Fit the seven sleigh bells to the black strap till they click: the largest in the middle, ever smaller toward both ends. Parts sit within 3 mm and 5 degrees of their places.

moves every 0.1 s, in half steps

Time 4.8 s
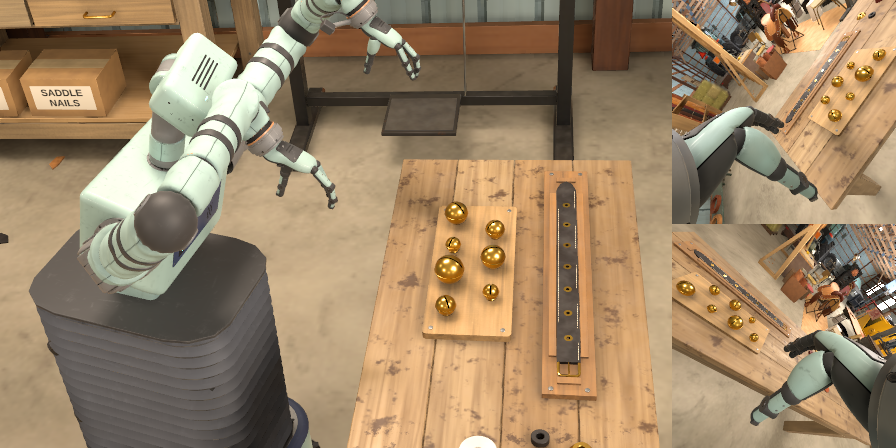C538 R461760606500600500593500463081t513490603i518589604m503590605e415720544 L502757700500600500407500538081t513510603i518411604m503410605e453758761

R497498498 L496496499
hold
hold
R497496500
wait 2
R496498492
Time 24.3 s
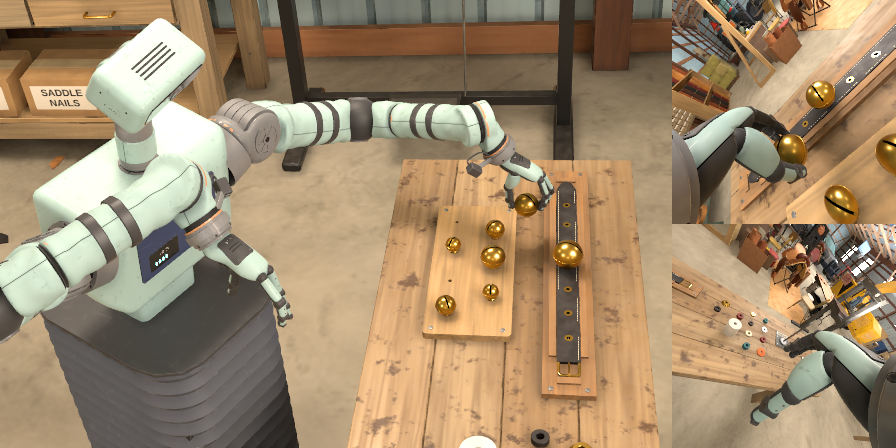C538 R450736513500600500579500439081t513490603i518589604m503590605e370704485 L565806645499600500401499516041t513489605i518435605m503435605e485779693

L569516460
L561526464
L549534469
L530534480
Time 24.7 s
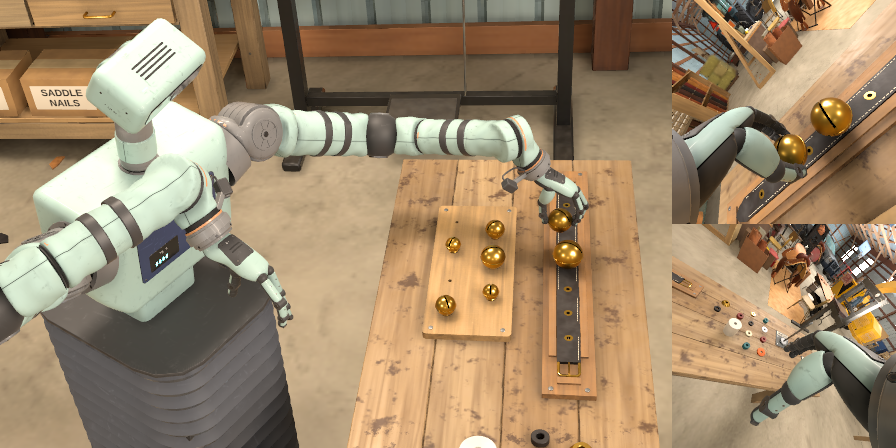C538 R450736513500600500579500439081t513490603i518589604m503590605e370704485 L579812638499600500401499516041t513489605i518435605m503435605e494781680

L513528490
L501514496
L497502498
hold
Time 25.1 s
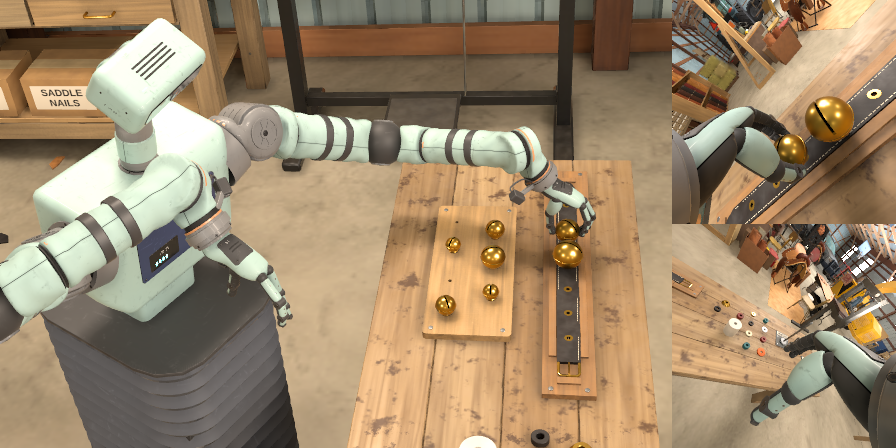C538 R450736513500600500579500439081t513490603i518589604m503590605e370704485 L581816636500600500401500517041t513489605i518435605m503435605e494783677

hold
L497500500
L497504500
L496506499
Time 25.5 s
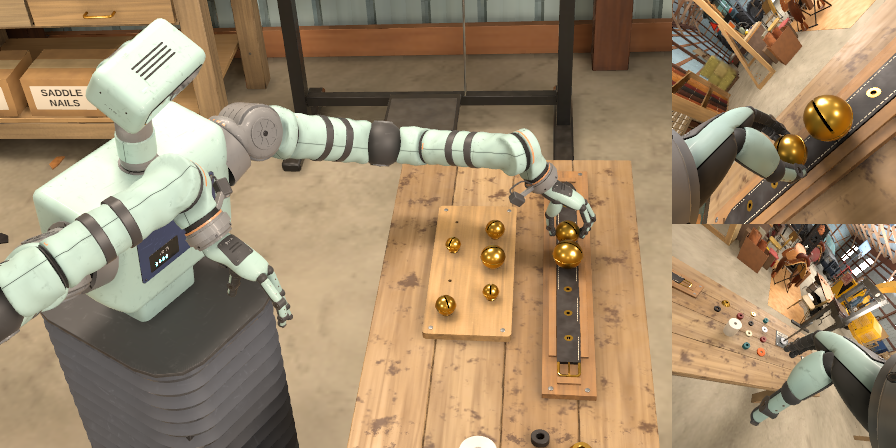C538 R450736513500600500579500439081t513490603i518589604m503590605e370704485 L581817636500600500401500517041t513489605i518435605m503435605e494783677

L496506499
L498502499
L498498499
hold
hold
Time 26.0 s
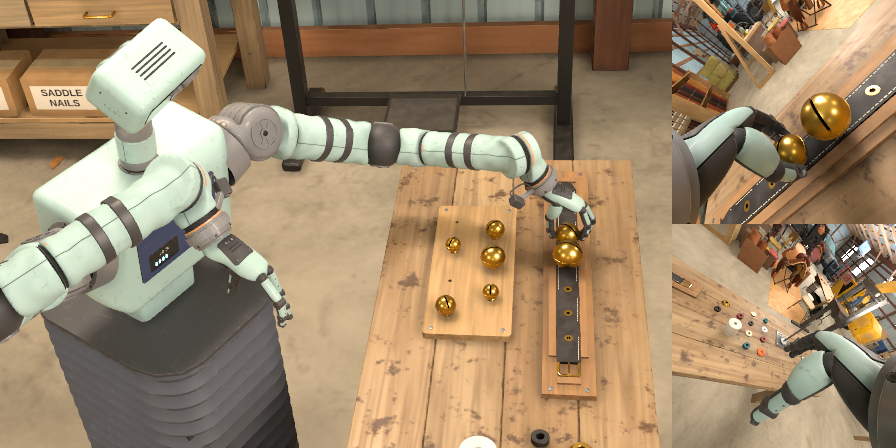C538 R450736513500600500579500439081t513490603i518589604m503590605e370704485 L581819636500600500401500517041t513489605i518435605m503435605e494784677

Lt500494500i500503500m500502500
L497498500t500501500i500501500m500501500
Li500499500m500499500
Lt500501500i500498500m500498500
Lt500502500i500497500m500497500
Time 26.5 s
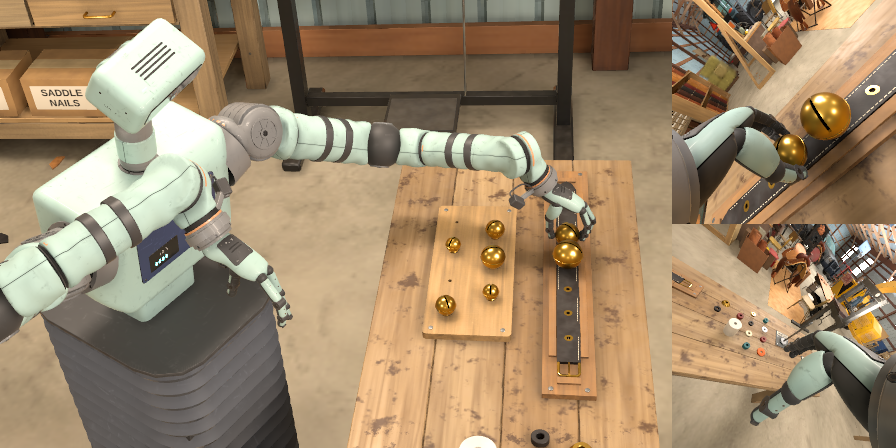C538 R450736513500600500579500439081t513490603i518589604m503590605e370704485 L581819636500600500401500517045t512491605i518434605m503433606e494784677

Lt500503500i500497500m500497500
Lt500508500i500492500m500491500
Li500491500m500491500
hold
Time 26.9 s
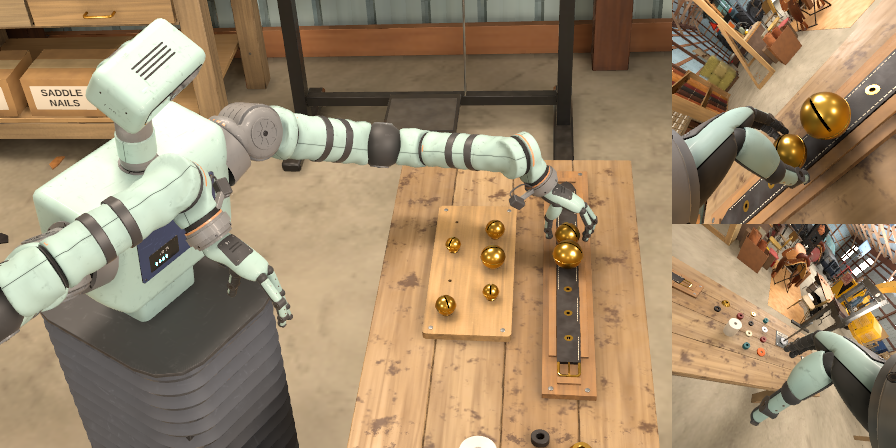C538 R450736513500600500579500439081t513490603i518589604m503590605e370704485 L581819636500600500401500517058t512497605i518426605m503426606e494784677

hold
hold
hold
L497488500
L497476500
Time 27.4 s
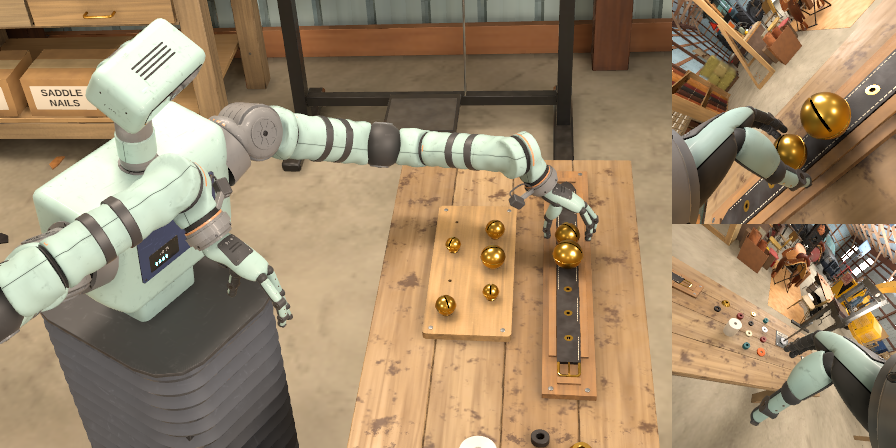C538 R450736513500600500579500439081t513490603i518589604m503590605e370704485 L581818636500600500401500517063t512499605i518423605m503423606e494784677

L487462497m501500500
L471448492
L444448487
L416460481
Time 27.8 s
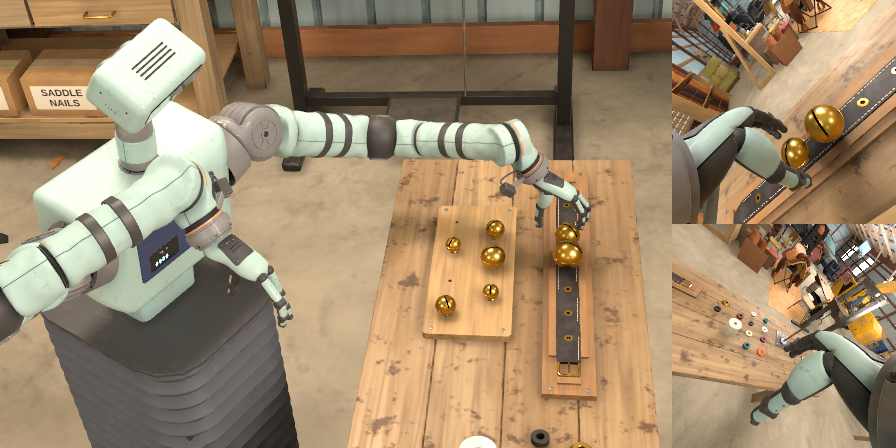C538 R450736513500600500579500439081t513490603i518589604m503590605e370704485 L575809635500600500401500517064t512499605i518423605m504423606e493781681

L400474476
L394488474
L401502474e472514526
L413514478e474520518
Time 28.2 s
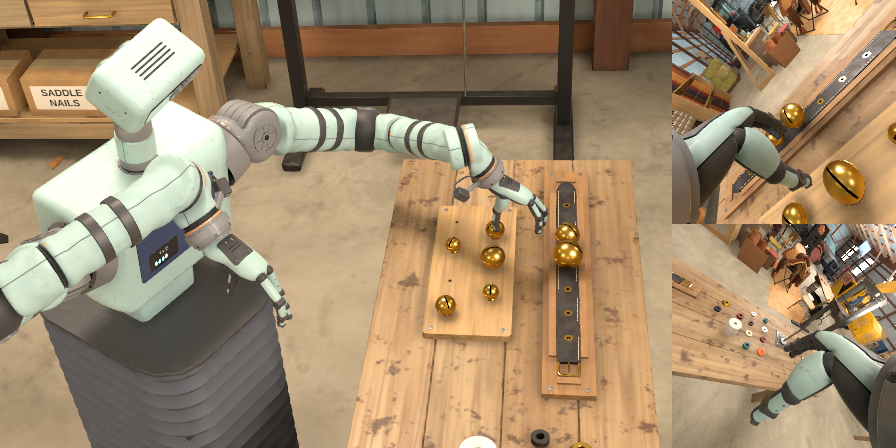C538 R450736513500600500579500439081t513490603i518589604m503590605e370704485 L553807629501600500401501517064t512499605i518423605m504423606e486783690

L434520484
L457522490
L476518494
R497498500
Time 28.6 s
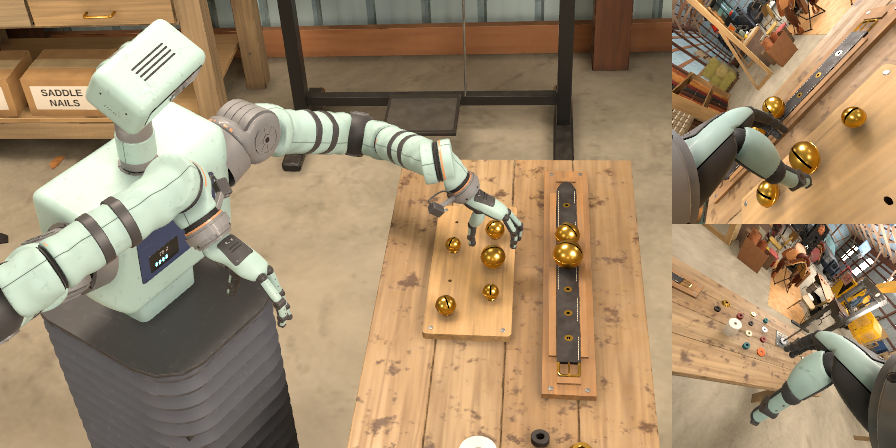C538 R450736513500600500579500439081t513490603i518589604m503590605e370704485 L544812626500600500401501517064t512499605i518423605m504423606e482786692

hold
hold
L497518500t500495500i500506500m500505500
L497538500t500490500i500511500m500511500
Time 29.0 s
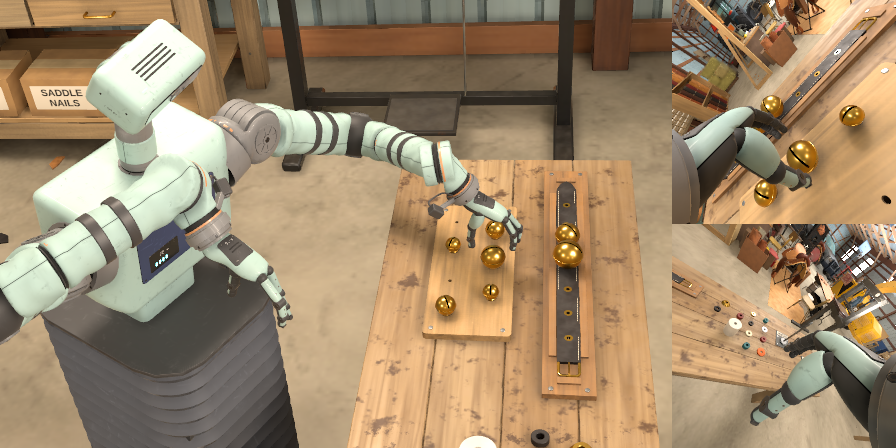C538 R450736513500600500579500439081t513490603i518589604m503590605e370704485 L543814626500600500401500517062t512498605i518424605m504424606e481787692

L497536500t500489500i500512500m500512500
L499522502t500489500i500510500m500511500
L498510499t500491500i500505500m500506500
Lt500500499i499501500m500501500
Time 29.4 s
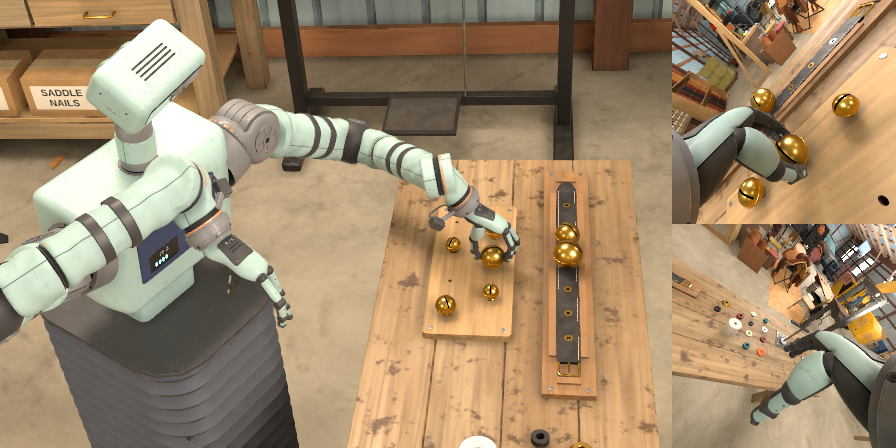C538 R450736513500600500579500439081t513490603i518589604m503590605e370704485 L544820626500600500401500517042t512489605i518434606m504434606e479790691

Lt501496499i499503499m500502499
Lt501492499i499506499m500504499
Lt501490499i500507499
Lt501489499i500508499m500506499
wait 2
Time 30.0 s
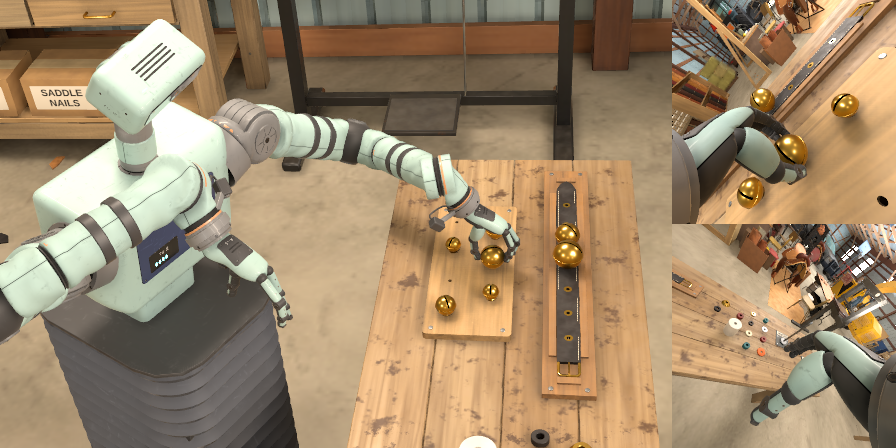C538 R450736513500600500579500439081t513490603i518589604m503590605e370704485 L544820626500600500401500517041t512489604i518435605m503435605e479790691

L497486500m500505499
L498474499
L513462490
L530456478
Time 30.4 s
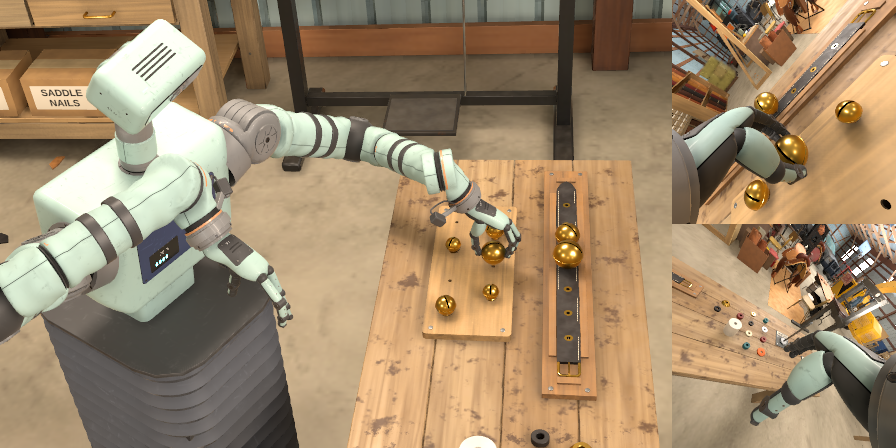C538 R450736513500600500579500439081t513490603i518589604m503590605e370704485 L545815625500600500401500517041t513489604i518435605m503435605e482788690

L546462467
L557470458
L563478455
L563486455
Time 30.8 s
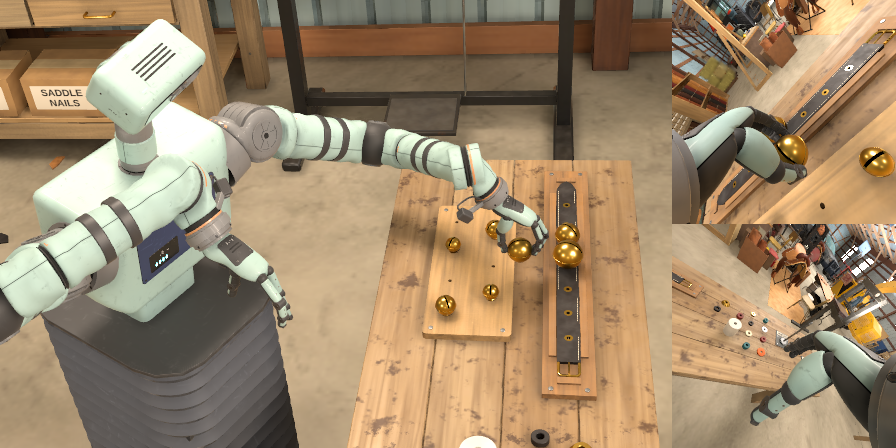C538 R450736513500600500579500439081t513490603i518589604m503590605e370704485 L557810617499600500401499517041t513489604i518435605m503435605e492785679

L563492455
L563500455
L556512460
L544522469
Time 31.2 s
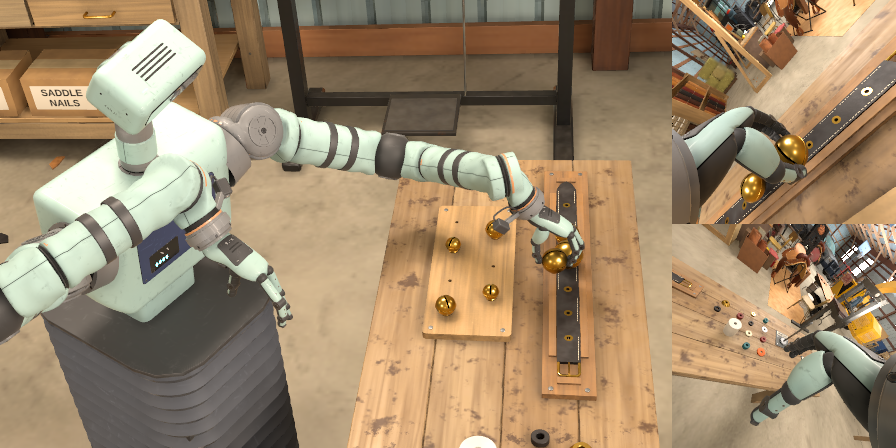C538 R450736513500600500579500439081t513490603i518589604m503590605e370704485 L571811607499600500401499517041t513489604i518435605m503435605e499784665

L526526480
L512524491
L502512497
hold
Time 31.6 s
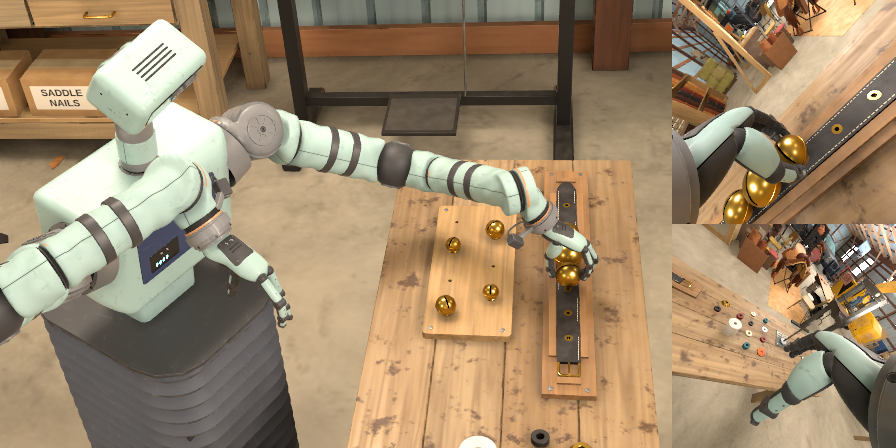C538 R450736513500600500579500439081t513490603i518589604m503590605e370704485 L576816604500600500401500517041t513489604i518435605m503435605e500785660

hold
Lt499489499
L497498500
L499500502
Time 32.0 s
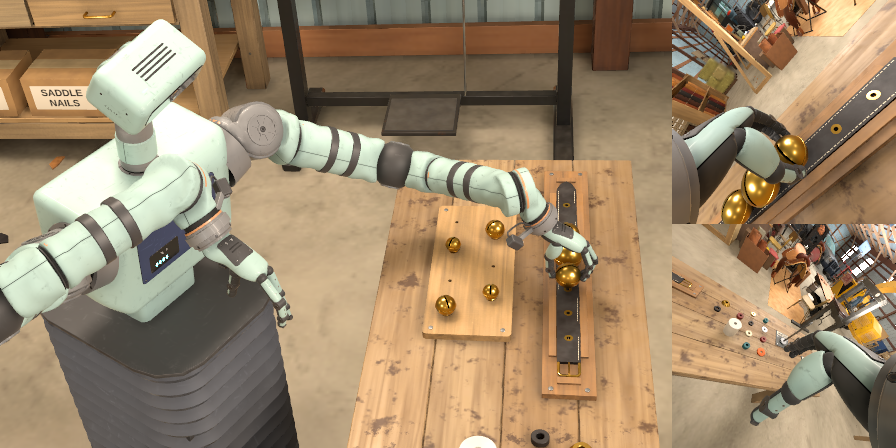C538 R450736513500600500579500439081t513490603i518589604m503590605e370704485 L576816604500600500401500517042t512489604i518436605m503435605e500785660

L499504502
L497506500
L497506500
L497502500
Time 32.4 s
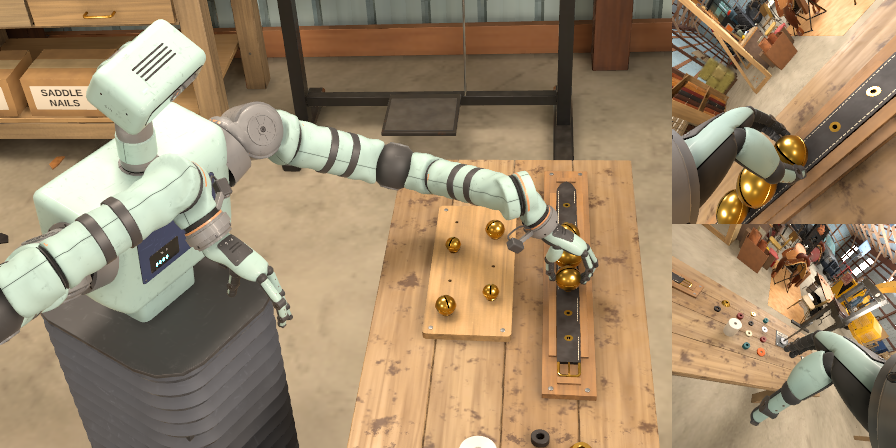C538 R450736513500600500579500439081t513490603i518589604m503590605e370704485 L576818605500600500401500517042t511489604i518436605m503435605e499786660

hold
Lt502488499
hold
L497498500t501491499i500505499m500504499
Lt500497500i500502500m500501500
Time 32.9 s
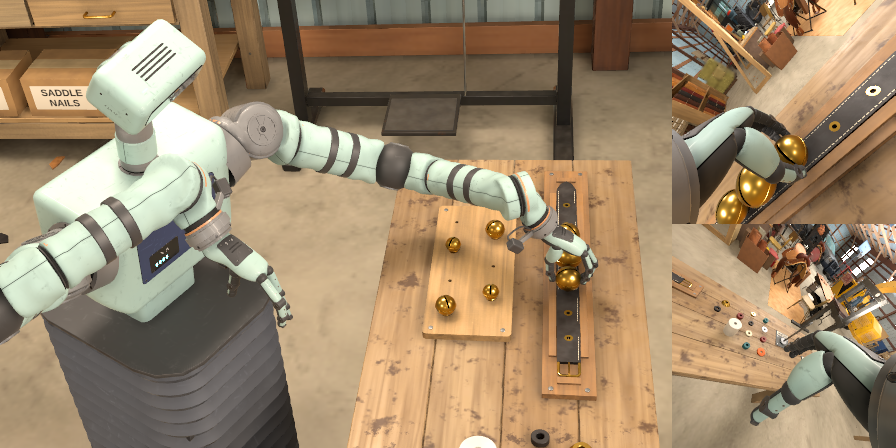C538 R450736513500600500579500439081t513490603i518589604m503590605e370704485 L576818605500600500401500517043t512490604i518435605m503434606e499786660

Lt499501500i500499500m500499500
Lt499501500i500499500m500498500
Lt499502500i500498500m500498500
Lt500502500i500498500m500497500
Lt500506500i500494500m500494500
Lt501505500i500493500m500494500
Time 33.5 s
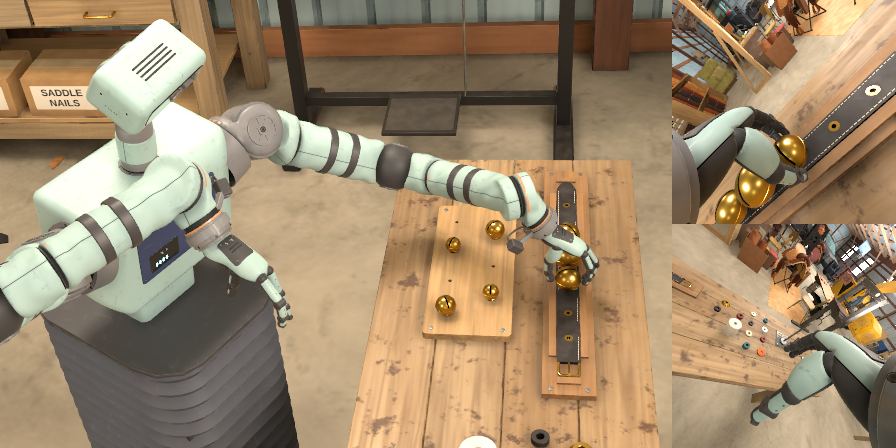C538 R450736513500600500579500439081t513490603i518589604m503590605e370704485 L576819605500600500401500517052t511494604i518430605m503429606e499786660

Lt501503500
Lt501500500
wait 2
L497494500
L497482500
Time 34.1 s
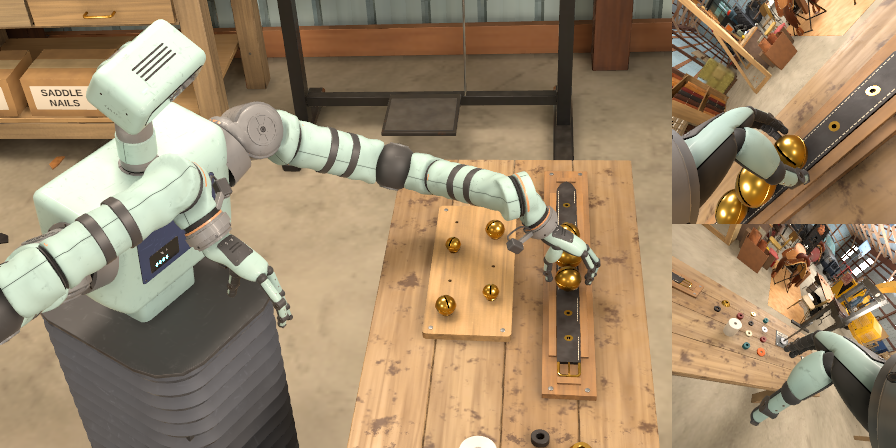C538 R450736513500600500579500439081t513490603i518589604m503590605e370704485 L576818605500600500401500517056t512495604i518426605m503427606e499786660

L496470502
L491456511
L484446523
L469450547
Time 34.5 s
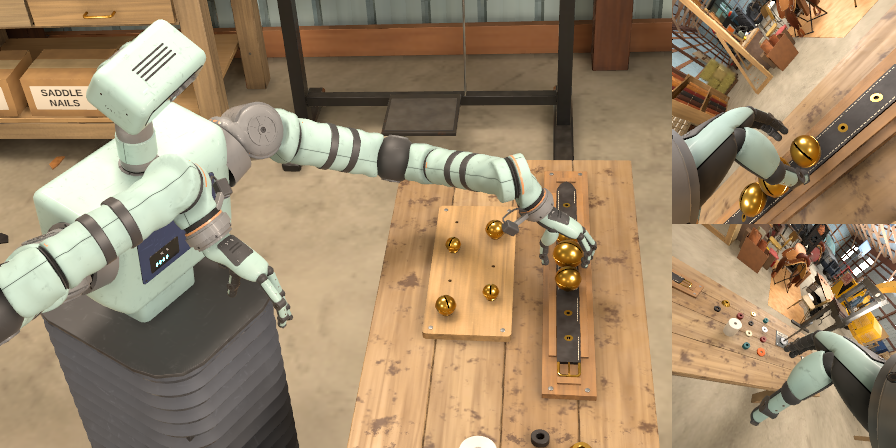C538 R450736513500600500579500439081t513490603i518589604m503590605e370704485 L573809608500600500401500517056t512495604i518426605m503426606e500783663

L456464567
L450478578
L446488582
L446498582502498501500e452498579
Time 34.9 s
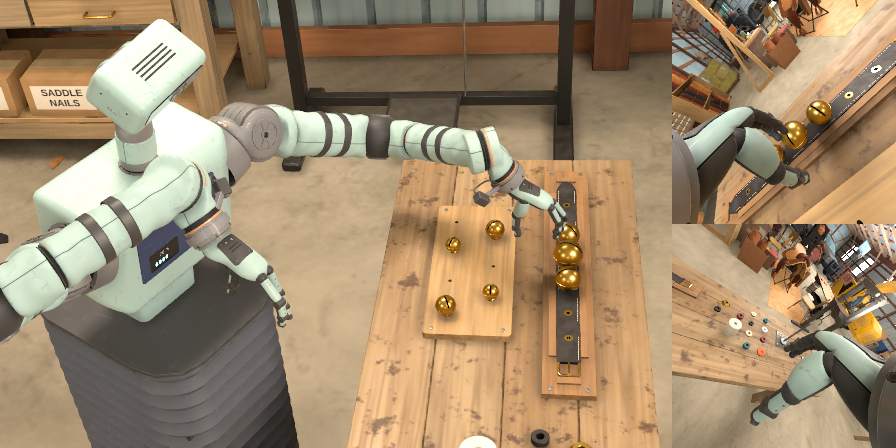C538 R450736513500600500579500439081t513490603i518589604m503590605e370704485 L562805625501600500401501517056t512495604i518426605m503426606e493782681

L446506580e447502572
L447514578
L450518575
L456522567
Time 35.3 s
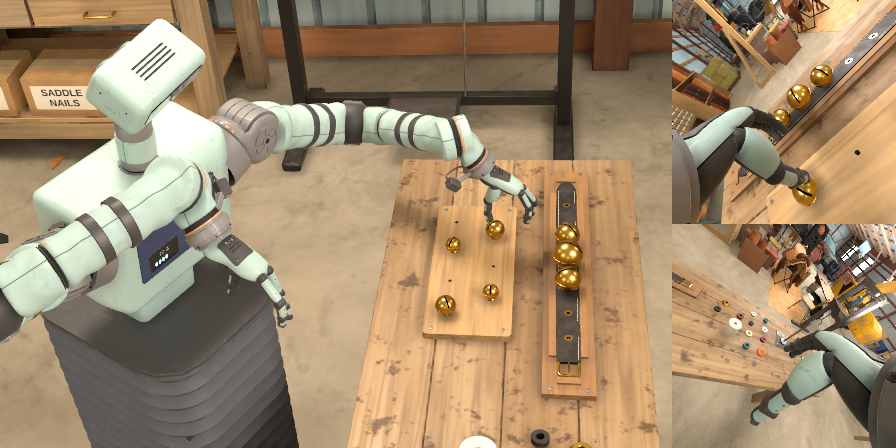C538 R450736513500600500579500439081t513490603i518589604m503590605e370704485 L552809642501600500401501516056t512495604i518426605m503426606e480782696

L466524554
L477524536
L485520519
L491510508
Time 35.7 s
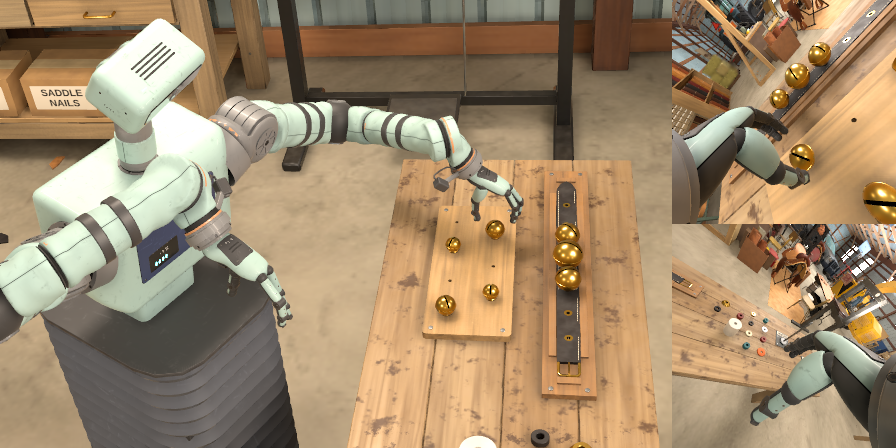C538 R450736513500600500579500439081t513490603i518589604m503590605e370704485 L547814648500600500401500516056t512495604i518426605m503426606e471784702

hold
hold
L497516500t500497500i500503500m500503500
L497532500t500491500i500509500m500509500
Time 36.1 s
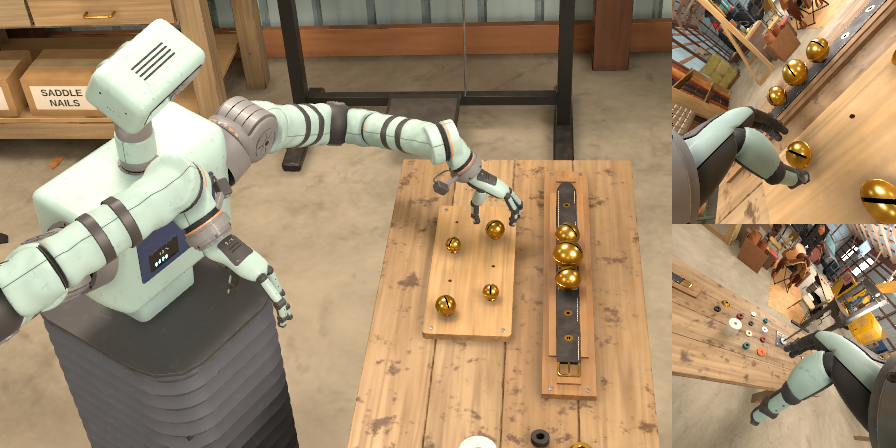C538 R450736513500600500579500439081t513490603i518589604m503590605e370704485 L547817649500600500401500516054t512494604i518428605m503428606e470785702

L498530499t500488500i500513500m500512500
L498518499t500488500i500512500m500512500
L497506500t500491500i500505500m500506500
Lt500502500i499500500
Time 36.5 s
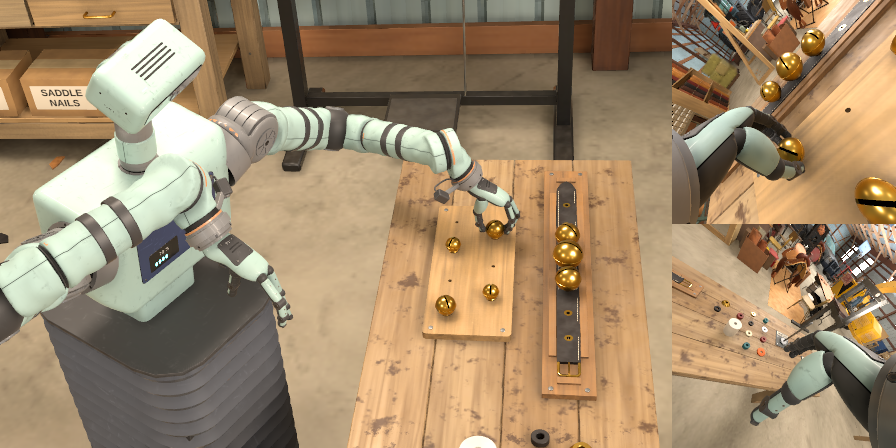C538 R450736513500600500579500439081t513490603i518589604m503590605e370704485 L547821648500600500401500516034t512484605i518438605m503438606e469788701

Lt501498499i499502499m501501499
Lt501494499i499506499m501503499
Lt501490498i500507499m500504499
L497498500
Lt500489498i500507499m500505499
